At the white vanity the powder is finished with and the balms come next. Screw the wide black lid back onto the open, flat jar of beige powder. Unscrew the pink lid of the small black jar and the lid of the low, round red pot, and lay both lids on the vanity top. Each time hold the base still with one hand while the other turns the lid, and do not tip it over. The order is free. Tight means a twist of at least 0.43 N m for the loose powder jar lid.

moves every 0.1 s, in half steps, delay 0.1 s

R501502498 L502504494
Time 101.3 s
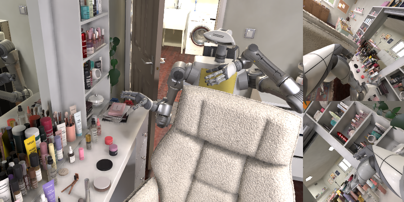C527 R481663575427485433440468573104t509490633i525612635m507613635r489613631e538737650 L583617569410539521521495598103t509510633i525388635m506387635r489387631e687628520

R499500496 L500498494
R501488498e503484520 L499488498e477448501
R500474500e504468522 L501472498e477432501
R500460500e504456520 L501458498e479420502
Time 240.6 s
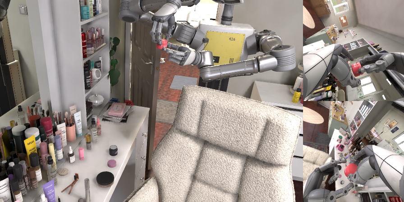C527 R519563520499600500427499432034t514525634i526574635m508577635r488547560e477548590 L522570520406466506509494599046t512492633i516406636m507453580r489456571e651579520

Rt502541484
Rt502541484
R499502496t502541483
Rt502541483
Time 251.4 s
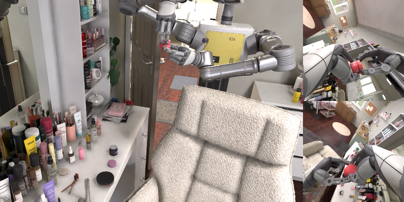C527 R521562520499600500479500402036t514524634i526575635m506578635r489544567e474541604 L522570520406466506509494599024t514477634i515423635m507451568r489453560e651579520

R501500496499414498500t503535488i498483495m501481493r500501497 Lt506458483
R501500496498414499500t502530491i498486496m501483495r500501497 Lt506458483
R499500496500412500500t502525493i498488497m500486496r500501497 Lt505458483
R499502496500412500500t501522494i498490497m499487496r500501497 Lt505458483
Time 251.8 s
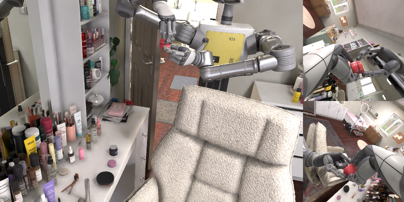C527 R521561521499600500539500408036t514524634i526575635m507578636r489545563e471545609 L522570520406466506508494599024t514477634i515423635m507451568r489453560e651579520

R499502496501412498500t501519495i498491498m500488496 Lt505458483
R499502496502414499500t501518496i499492498m500489496r500501499e505502483 Lt505458484
R500500494502414501500t501522495i499490498m500487496r500501499 Lt505458484
R500500494502414501500t502529492i498487497m500484494 Lt505458484
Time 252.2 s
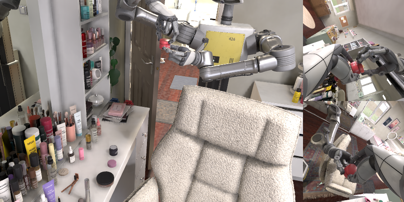C527 R521561521500600500585500447037t514523634i526575635m507578636r489546561e472548602 L522570520406466506508494599024t514477634i515422635m507451568r489453560e651579520

R500502494502416501500t503532490i498486496m500483494 Lt505458484
R500502494502424501500t503532490i498485496e522492467 Lt505458484
R500502494502436501500t503531490 Lt505458484
R502500494502452501500t503531490i497486496 Lt505458484
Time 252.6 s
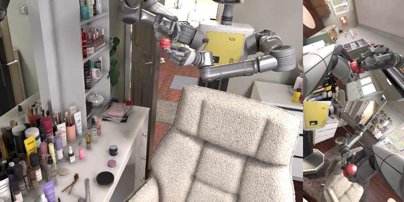C527 R520561521500600499600500500036t514524634i526575635m507578636r489546560e478549589 L522570520406466506508494599024t514477634i515422635m507451568r489453560e651579520

R502498494502468501500t503530491 Lt505458484
R502498494502482501500t502529491i497487497 Lt504458484
R502498494t502529492i498487497 Lt504458484
R500498494t502528492m499484494 Lt504458484
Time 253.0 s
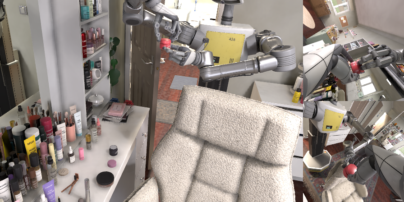C527 R521561521500600500598500521037t514524634i526575635m507578636r489546560e482549582 L522569520406466506508494599024t514477634i515422635m507451568r489453560e651579520

R502498494t502527493i498488497 Lt504458484
Rt502526493m499485495 Lt504458484
Rt502525493i498489497 Lt504458484
Rt502525493m500486495 Lt504458484
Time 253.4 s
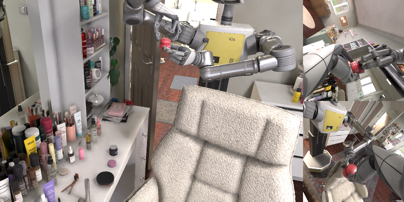C527 R520561521500600500598500521037t514524634i526575635m507578636r489546560e482549582 L522569520406466506509494599024t514477634i515422635m507451568r489453560e651579520

R502490494t502526493 Lt504458484
R500472494t502528492i498487497m500484495 Lt504458484
R483464495500506500500t503529491m499484494 Lt504458484i508544482
R453472497500522500500t503529491e475478551 Lt504458484
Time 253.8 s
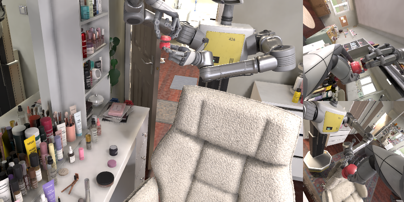C527 R520557521500600500598500520037t514524634i526575635m507578636r489546560e483548581 L522570520406466506509494599024t514477634i515422635m507451568r489453560e651579520

R421490500500536500500t503529491e458486573 Lt504458484
R398510501500546500500t502528492e447496587 Lt503458484
R387526500499550502500t502528492 Lt503458484
R387532500499552502500t502528492 Lt503458484
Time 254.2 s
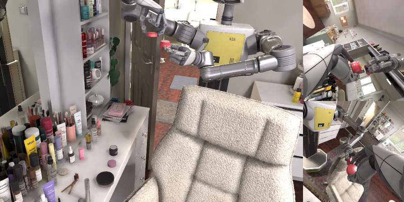C527 R503556522501600500600499494036t514524634i525575635m506578636r489546560e479547588 L522569520406466506509494599024t514477634i516422635m507451568r489453560e651579520

R394540498499552502500t502528492 Lt503458484
R401550496500554500500t502527492 Lt503458484
R410566494500554500500t502527492i499488497m500485495 Lt503458484
R419582491499552502500t502527493e462516599 Lt503458484
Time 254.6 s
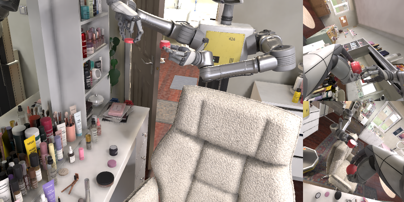C527 R481565523501600501590500457037t514524634i525575635m506578636r489546560e472551600 L522570520406466506509494599024t514477634i516422635m507451568r489453560e651579520

R433596488499548502500t502527492e467514597 Lt503458484
R448606485498546501500t502527493i498488497e470516593 Lt503458484
R463612483498542501500t502526493e474516586 Lt503458484
R474614482499540502500t502526493e481512580 Lt503458484
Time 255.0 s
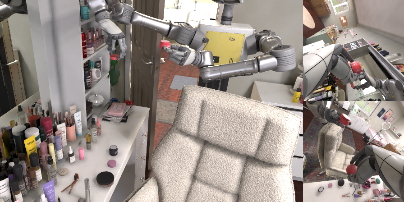C527 R468585521500600500570500429037t514524634i526575635m506578636r489546560e466555612 L522570520406466506509494599024t514477634i516422635m507451568r489453560e651579520

R479616479500538500500t502526493 Lt503458484
R479618479498538499500t502527493 Lt503458484
R480618482498538501500t502527492 Lt503458484
R480618482499538502500t502527492 Lt503458484
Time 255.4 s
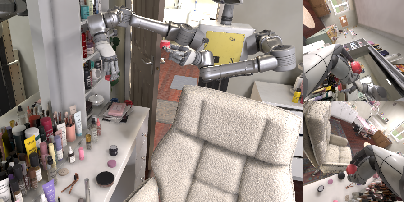C527 R463608518500600500548500412037t514523634i526575635m506578636r489546560e464560618 L522570520406466506509494599024t514477634i516422635m507451568r489453560e651579520

R480618482500536500500t502527492 Lt503458483
R481618480498536499500t502528492 Lt503458483
R481618480498536501500t502529492i498487497m500484495e495510525 Lt503458484
R482618482498538501500t502529491e494512519 Lt503458484
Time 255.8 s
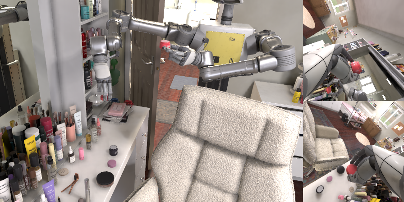C527 R458632515501600501523500403037t514524634i526575635m506578636r489546560e462566619 L522570520406466506509494599024t514477634i516422635m507451568r489453560e651579520

R483618480499538502500t502529492e495520511 Lt503458484
R480620482499538502500t502528492 Lt503458483
R479620479498536501500t502527492 Lt503458483
R478620481498536499500t502526493i498488497m500485495 Lt503458484
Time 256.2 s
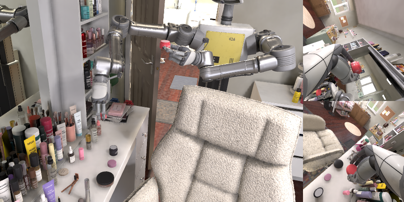C527 R453655513500600501496501400037t514524634i526575635m507578636r489546560e462574615 L522570520406466506509494599024t514477634i516422635m507451568r489453560e651579520

R480620482498536499500t502526493 Lt503458484
R480620482499536502500t502526493i498489497 Lt503458484
R484622483499532502500t501525493m500486495 Lt503458483
R486622483499526502500t501525493 Lt503458483
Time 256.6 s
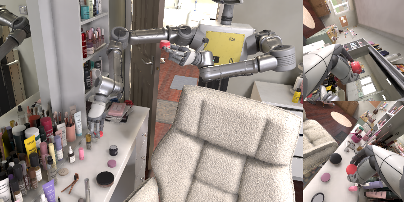C527 R449679510500600501472501404037t514523634i526575635m507578636r489546560e463589609 L522570520406466506509494599024t514477634i516422635m507451568r489453560e651579520

R489624488498520501500t502526493 Lt503458483
R492622491498512501500t502526493e513580504 Lt503458484
R496618493499508502500t502527493i498488497m499485495 Lt503458484
R500606494t502527493 Lt503458483
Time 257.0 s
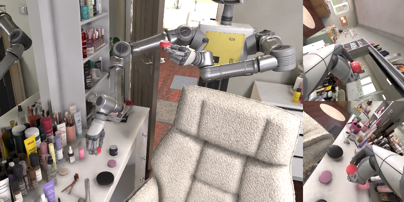C527 R447702508500600500461500408037t514523634i526575635m507578636r489546560e467608604 L522570520406466506509494599024t514477634i516422635m507451568r489453560e651579520

R501590496t502527493 Lt503458483
R499568496t502527493 Lt503458483
R499550496500500500500t502527492 Lt503458484
R499538496t502527493 Lt503458483
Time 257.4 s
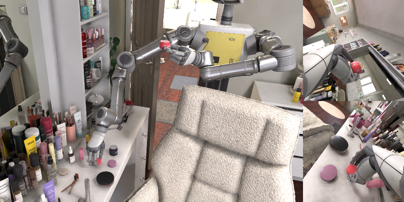C527 R447718508500600500459500409037t514523634i525575635m506578636r489546560e473621600 L522570520406466506509494599024t514477634i516422635m507451568r489453560e651579520

R499528496t502526493 Lt503458483
Rt502527492 Lt503458483
Rt502528492 Lt503458483
Rt502528492 Lt502458483
Rt502529492m500484495 Lt502458483
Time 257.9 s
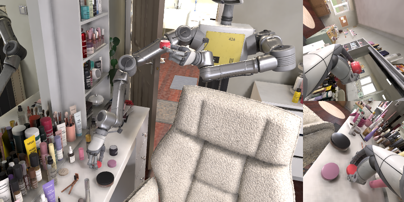C527 R447721508500600500459500409037t514523634i525575635m506578636r489546560e475625598 L522570520406466506509494599024t514477634i516422635m507451568r489453560e651579520

Rt501515497i499494499m500492498 Lt502458483
Rt500499500i500499500m500499500 Lt502458483
Ri500501500m500501500 Lt502458483
Lt502458483
Rt500501500i500502500m500502500 Lt502458483
Rt500500499 Lt502458483
Rt499496500i500506500m500506500r500500501 Lt502458483
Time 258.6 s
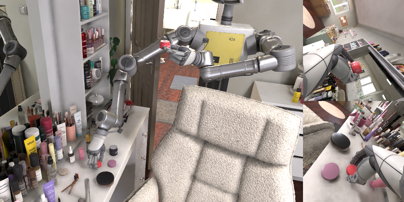C527 R447721508500600500459500409041t514521634i526576635m506579636r489546560e475625598 L522570520406466506509494599024t514477634i516422635m507451568r489453560e651579520

Rt499493500i500511500m500510500r500498505 Lt502458483
Rt498490500i500516499m501514499r500499506 Lt502458483
Rt499491500i500516499m501514499r500499506 Lt502458483
Ri500508499m501510499r500499506 Lt502458483
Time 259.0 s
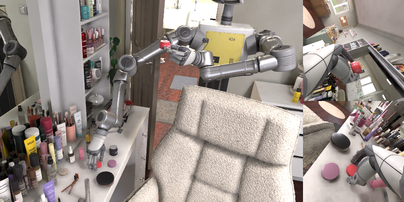C527 R447721508500600500459500409056t513515634i526586635m506588635r489545564e476625598 L522570520406466506509494599024t514477634i516422635m507451568r489453560e651579520

Rt499496499i500500501m500501500r500499505 Lt502458483
R499494498t500497500i500496501m500495501r500499504 Lt502458483
R499474498 Lt502458483
R497448495t500502501i500498500 Lt502458483
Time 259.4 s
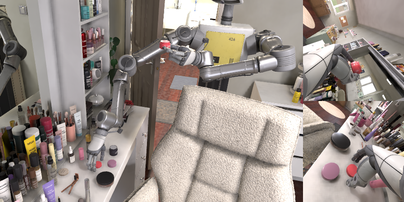C527 R447721508500600500459500409069t512509633i526593635m507594635r489544570e475624599 L522570520406466506509494599024t514477634i516422635m507451568r489453560e651579520

R499428496 Lt502458483
R501412496e453414547 Lt502458483
R501402496500498500500e455406545 Lt502458483
R502396499499494502500 Lt502458483
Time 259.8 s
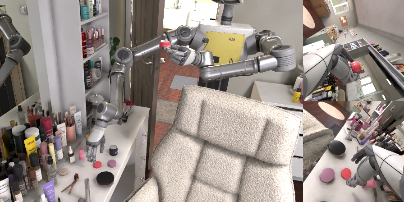C527 R447707508499600500459499409064t512510634i526591635m507591635r489543571e469614603 L522570520406466506509494599024t514477634i516422635m507451568r489453560e651579520

R508390502499488504500 Lt502458483
R513388506498484506500 Lt502458483
R518388510498478508500 Lt502458483
R524388511497472510500 Lt502458483
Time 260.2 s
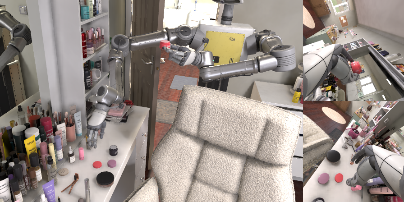C527 R449684509496600498466497406064t512511634i526591635m507591635r489544571e463597609 L522570520406466506509494599024t514477634i516422635m507451568r489453560e651579520

R525390514497468512500 Lt502458483
R526392516496466513500 Lt502458483i507544481
R528392517496464513500 Lt502458483
R528390517495462515500 Lt502458483
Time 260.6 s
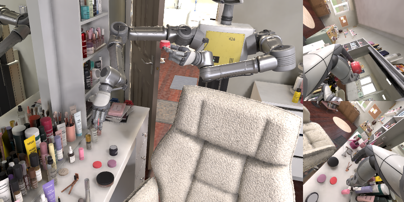C527 R453660513488599493487492401064t512511634i526591635m507591635r489544571e461581618 L522570520406466506509494599024t514477634i516422635m507451568r489453560e651579520

R528390519495464515500 Lt502458483
R528390519494464513500 Lt502458483
R528392517494464513500 Lt502458483
R528392517496464513500 Lt502458483
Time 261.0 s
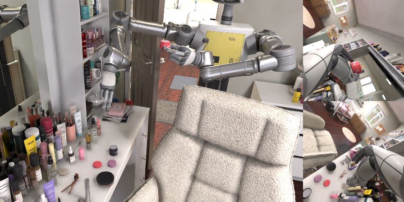C527 R459637517480597485514488402064t512511634i526591635m507591635r489544571e461568628 L522570520406466506509494599024t514477634i517422635m507451568r489453560e651579520

R528390517495464515500 Lt502458483
R526390516495464515500 Lt502458483
R526390516496464513500 Lt502458483
R528390517496464513500 Lt502458483
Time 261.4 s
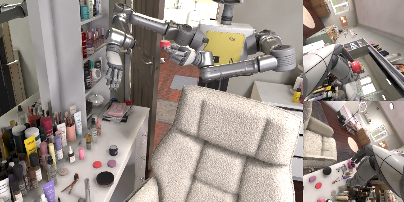C527 R464614521474593475539487409064t512511634i526591635m507591635r489544571e463558636 L522570520406466506509494599024t514477634i517422635m507451568r489453560e651579520

R528390517495464515500 Lt502458483
R528390517494464515500 Lt502458483
R529390515494464513500 Lt502458483
R527390514496464513500 Lt502458483
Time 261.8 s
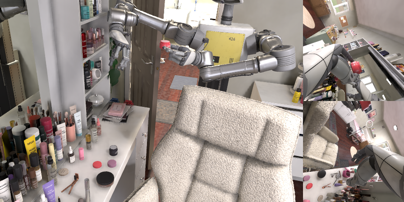C527 R470591525472589465562489422064t512511634i526591635m507591635r489544571e465553642 L522570520406466506509494599024t514477634i517422635m507451568r489453560e651579520

R529390515496464513500 Lt502458483
R535392515496462513500 Lt502458483
R546396514496462513500 Lt502458483
R562408510494464513500 Lt502458483
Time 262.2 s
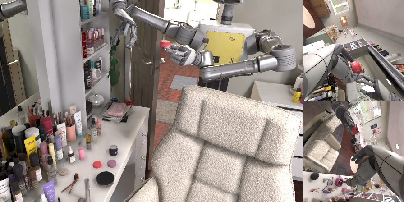C527 R476569529473585455580494441064t512511634i526591635m507591635r489543571e465551642 L522570520406466506509494599024t514477634i517422635m507451568r489453560e651579520

R584426506495466511500 Lt502458483
R598454500498470508500e506484508 Lt502458483
R606482494499476504500 Lt502458483
R605502491499482502500 Lt502458483
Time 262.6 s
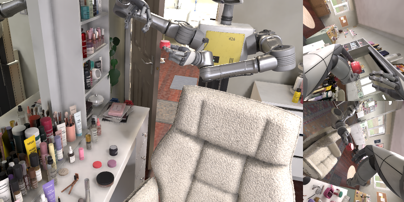C527 R491553531478581446592500462064t512511634i526591635m507591635r489544571e466549636 L522570520406466506509494599024t514477634i517422635m507451568r489453560e651579520

R600514492500486500500 Lt502458483
R593520488501488498500 Lt502458483
R587528482501490498500 Lt502458483
R568536474501492498500 Lt502458483
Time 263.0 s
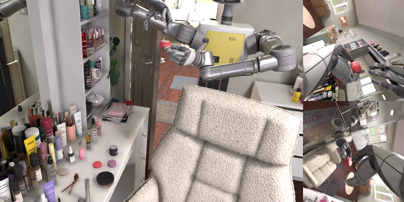C527 R512555529483581444596501472064t512511634i526591635m507591635r489544571e466548630 L522570520406466506509494599024t514477634i517422635m507451568r489453560e651579520

R539544466501494498500 Lt502458483
R513546464 Lt502458483
R499540468498498499500e498498527 Lt502458483
R498528479 Lt502458483
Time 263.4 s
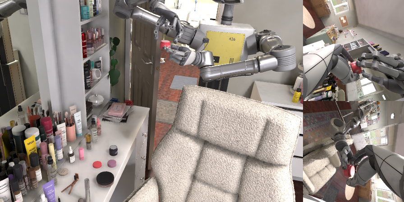C527 R521563524486581444597500476064t512511634i526591635m507591635r489544571e466549623 L522570520406466506509494599024t514477634i517422635m507451568r489453560e651579520

Lt502458483
Lt502458483
Lt502458483
Lt502458483
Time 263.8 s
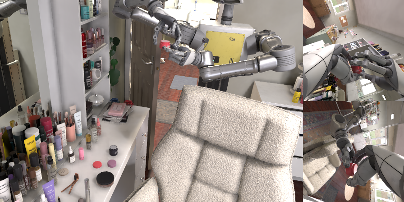C527 R521566522486581443597500476064t512511634i526591635m507591635r489544571e466549623 L522569520406466506509494599024t514477634i517422635m507451568r489453560e651579520

Rt500501500i500497500m500496500 Lt502458483
Rt501504500i500493500m500493500 Lt502458484
Rt501508500i500490500m500490500 Lt502458484
Rt502510500i500489500m500489500 Lt502458483
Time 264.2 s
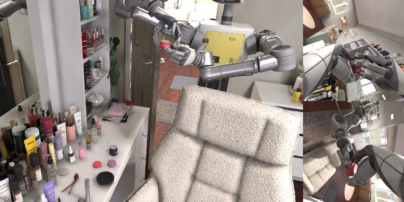C527 R521566521486581443597500476057t512513634i526586636m507586636r489544571e466549623 L522570520406466506509494599024t514477634i517422635m507451568r489453560e651579520

Rt502510500i500489500m500489500 Lt502458483
Rt502510500i500495500m500495500 Lt502458483
Rt500503499i500498499m500498499 Lt502458483
Rt501519495i499491497m499491496r500500498 Lt502458483
Rt503534488i498482495m499483493r500500497 Lt502458484
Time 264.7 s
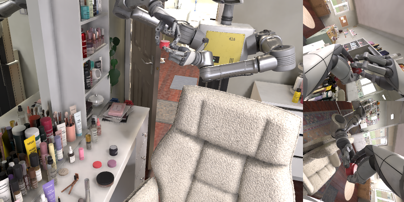C527 R521566521486581443597500476041t514521634i526579635m507579636r489544571e466549623 L522570520406466506509494599024t514477634i517422635m507451568r489453560e651579520

Rt504541484i497478494m499479491r500500497 Lt502458484
Rt504540485r500500497 Lt502458483
Rt504542484i497476493m499476491r500500497 Lt502458483
Rt504541484r500500497 Lt503458483
Rt504540484m499477491r500500497 Lt503458484
Rt503538486i497479494m500479492r500501497 Lt503458484
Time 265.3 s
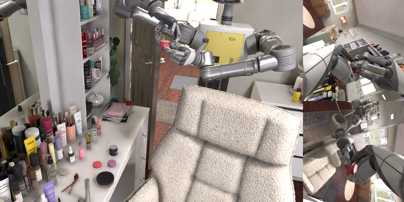C527 R521566521486581443597500476037t514523634i526577635m506577635r489544566e466549623 L522570520406466506509494599024t514477634i517422635m507451568r489453560e651579520

Rt503535488i498481495m500481493r500501497 Lt503458483
Rt502533489r500501497 Lt503458483
R499500498t502532490i498482496m499482494r500501498 Lt503458483
Rt502530491i497483496m499483494r500501498 Lt503458484
Rt502529491i497484496r500501499 Lt503458484
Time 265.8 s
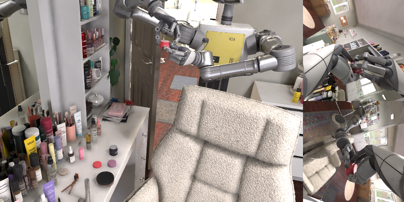C527 R521566522486581443597500476038t514523634i526577635m507578635r489545561e466549623 L522570520406466506509494599024t514477634i517422635m507451568r489453560e651579520

Rt501528492i498484496m500484494r500501499 Lt503458483
Rt501527492 Lt503458483
Rt501527492 Lt501468490i504534488
Rt501527492 Lt500488498i501512498
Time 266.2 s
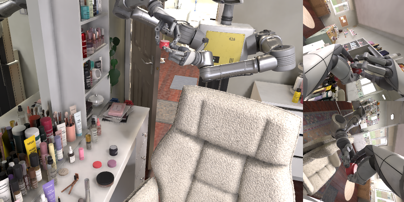C527 R521566522486581443597500476038t514523634i526577635m507578635r489546560e466549623 L522569520406466506509494599024t514477634i517422635m507451568r489453560e651579520

Rt501529492i498483496m499483494 Lt500499500i501499500
Rt502531491m499482494 Lt500500499
Rt502531490i497482495 Li501499500
Rt502531491 Lt500500499i500499500
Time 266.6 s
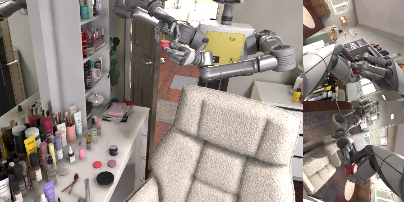C527 R520566522486581443597500476038t514523634i526577635m507577635r489546560e466549623 L522569520406466506509494599028t514480634i517420635m507451568r489453560e651579520

Rt502531491i497483496 Lt500502500i500498500
Rt502531491m500483494 Lt499506500i500493500m500501504r500501503
Rt501531491 Lt499509500i500490500m500502507r500501506
Rt501531491m500484494 Lt499508500i500489500m500502508
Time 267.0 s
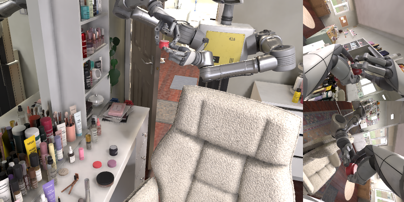C527 R520566522486581443597500476038t514523634i525576636m507577635r489546560e466549623 L522570520406466506509494599033t513483633i517416635m507452569r489454562e651579520

Rt501530491i498484495 Li499494500m500501508r500501506
Rt501530492i498485496m499485495 Li500498500r500501505
Rt501529492 Li499502500m500499504r500502504
Rt501530491 Lt500499500r500501503
